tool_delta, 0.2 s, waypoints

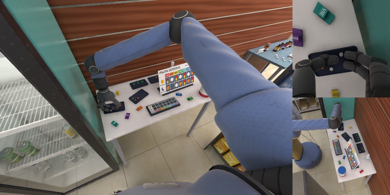R -251 671 502, 0 100 0, -100 0 3, 13, tips 0 -18 159, 15 17 160, -15 17 160. Base. Camera 686, 0 74 67, 100 0 0

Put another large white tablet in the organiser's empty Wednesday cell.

R501500506500500500499t500500500i500500500m500500500 B500500500
